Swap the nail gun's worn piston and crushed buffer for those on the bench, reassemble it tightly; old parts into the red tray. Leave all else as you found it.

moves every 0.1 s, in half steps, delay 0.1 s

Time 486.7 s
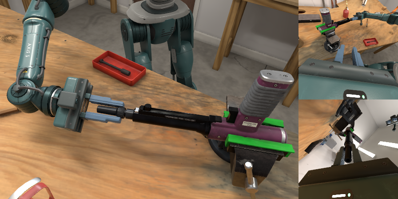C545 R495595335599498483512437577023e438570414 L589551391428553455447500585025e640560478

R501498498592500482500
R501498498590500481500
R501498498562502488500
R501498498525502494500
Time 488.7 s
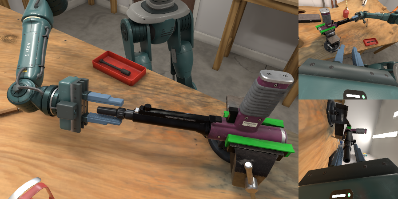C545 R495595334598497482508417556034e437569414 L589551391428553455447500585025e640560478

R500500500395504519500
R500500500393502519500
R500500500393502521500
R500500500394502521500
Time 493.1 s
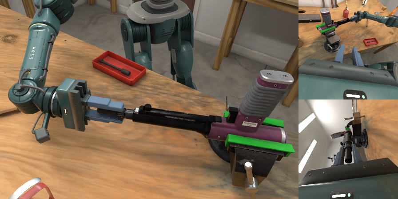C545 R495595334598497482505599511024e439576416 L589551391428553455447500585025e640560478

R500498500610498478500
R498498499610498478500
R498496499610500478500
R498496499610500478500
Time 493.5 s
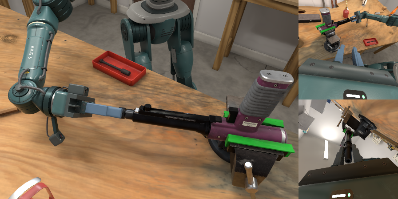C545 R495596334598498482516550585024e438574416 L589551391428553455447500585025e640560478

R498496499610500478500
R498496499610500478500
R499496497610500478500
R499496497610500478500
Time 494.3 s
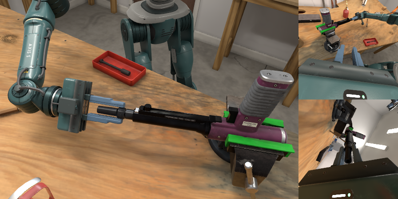C545 R495595334598498482505409542024e437570414 L589551391428553455447500585025e640560478

R498498499600500481510
R498498499562500488509
R500500500521500495500
hold
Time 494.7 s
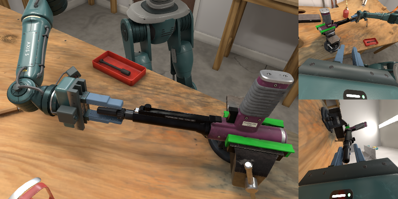C545 R495595334598497482498400505033e437569414 L589551391428553455447500585025e640560478

hold
hold
hold
hold
R500500500455500507500
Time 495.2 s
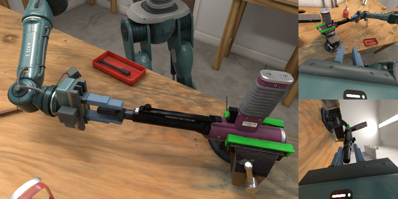C545 R495595334598497482498400506033e437569414 L589551391428553455447500585025e640560478

R500500500409502516500
R500500500393502521500
R500500500390502522500e499500502
R500500500390502522500
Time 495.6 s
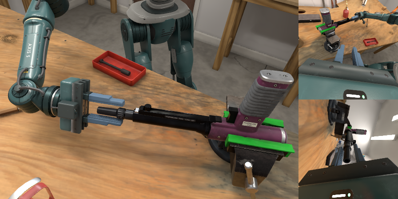C545 R495595334598497482511430570033e438570414 L589551391428553455447500585025e640560478

R500500500388504521500
R500500500389502519500
R500500500391502520500
R500500500390502522500
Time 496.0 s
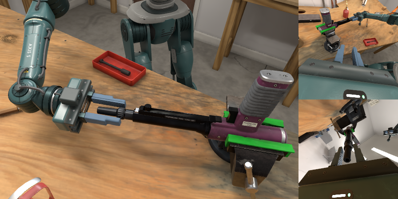C545 R495595334598497482518495598033e438572415 L589551391428553455447500585025e640560478

R500500500390504522500
R500500500391504520500
R502500501391502520500
R502502501390502522500
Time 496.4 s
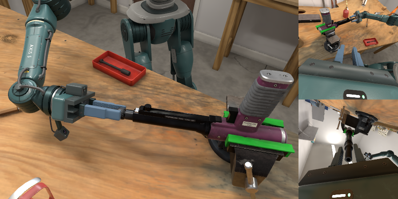C545 R495595334598497482515570570033e438574416 L589551391428553455447500585025e640560478

R500502500390502522500
R500500500391502520500
R500498500391502520500
R500500500391502520500
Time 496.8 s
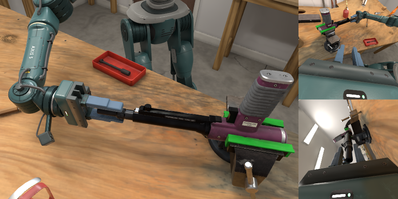C545 R495595334598497482502600496033e439576417 L589551391428553455447500585025e640560478

R500502500388502521500
R500500500389502519500
R500500500391502520500
R500502500391504520500
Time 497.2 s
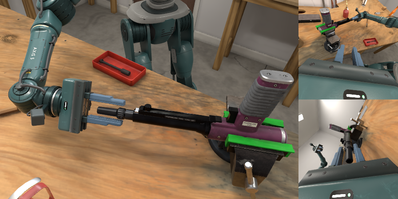C545 R495595334598497482489565425033e440579417 L589551391428553455447500585025e640560478

R502500501388504521500
R500500500390502522500
R500500500391502520500
R502500501391502520500
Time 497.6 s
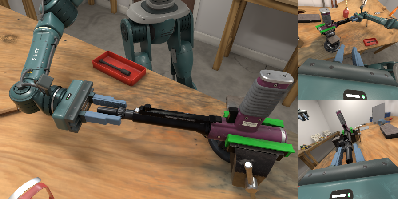C545 R495595334598497482482487403033e441581418 L589551391428553455447500585025e640560478

R502500501397502520500
R500500500434502512500
hold
hold
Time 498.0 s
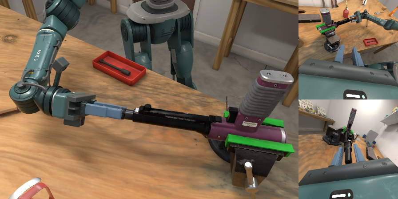C545 R495595334598497482484433428033e442583418 L589551391428553455447500585025e640560478

R500500500500500500467
hold
hold
hold
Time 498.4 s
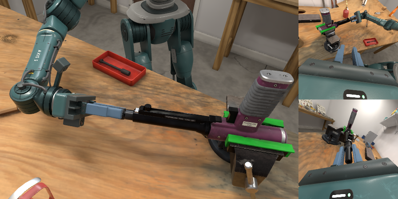C545 R495595334598497482484433428024e442583418 L589551391428553455447500585025e640560478

R500498500509498499500
R500498500546498491500
R500498500586498484500
R500498500607498479500
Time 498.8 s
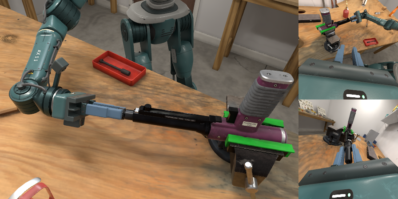C545 R495595334598498482483461410024e442582418 L589551391428553455447500585025e640560478

R500498500610498478500
R500498500608498477500
R500498500610498478500
R500498500610498478500e491482497
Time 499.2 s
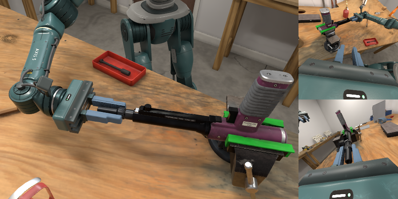C545 R495595334598497482484531406024e441580417 L589551391428553455447500585025e640560478

R500498500609500480500
R500498500609500480500
R500500500612498479500
R500498500610498478500
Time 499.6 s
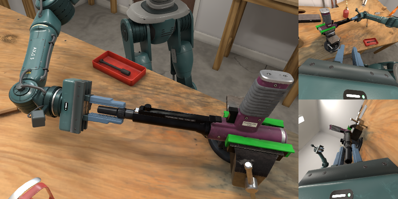C545 R495595334598497482495591459024e439577417 L589551391428553455447500585025e640560478

R500498500609498480500
R500498500609498480500
R500496500610498478500
R500496500610498478500
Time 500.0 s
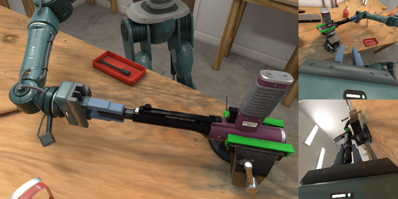C545 R496596334598497482509592539024e438574416 L589551391428553455447500585025e640560478

R500496500610498478500
R500496500610498478500
R498496499610500478500
R498496499610500478500
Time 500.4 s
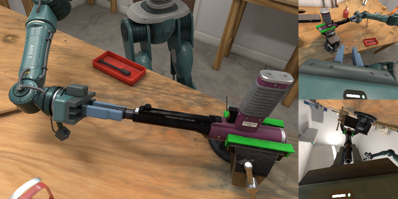C545 R496596334598498483517532593024e438572415 L589551391428553455447500585025e640560478

R498496499608500477500
R499496497609500476500
R499496497611500476500
R499496497610500478500
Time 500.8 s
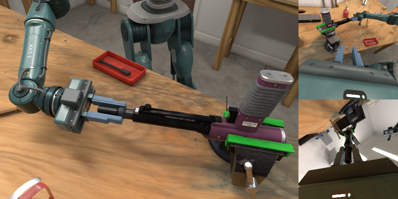C545 R496596334598497483514452587024e438571414 L589551391428553455447500585025e640560478

R498496499612500479500
R498498499612500479500
R499498497603500480510
R499498497564500487500
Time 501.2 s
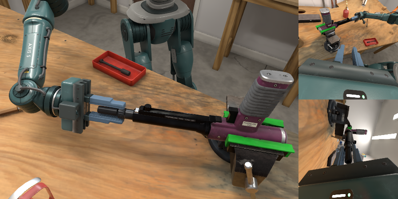C545 R496595334598497482502403524024e437569414 L589551391428553455447500585025e640560478

R498498499523500496500
R501504503504500499500
hold
hold
